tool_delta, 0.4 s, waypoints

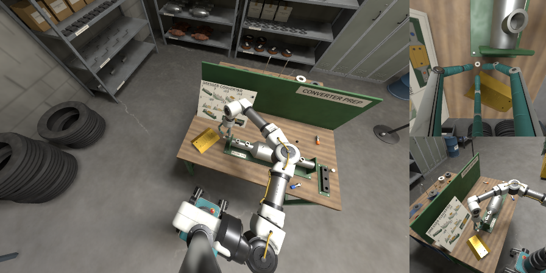R 155 914 490, 0 100 -1, -73 0 -69, 27, tips 0 -20 200, 17 10 199, -17 10 200. Base. Camera 991, 0 89 46, 100 0 0

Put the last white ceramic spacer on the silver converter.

R497500565500500501501t500500500i500500500m500500500 B500500500
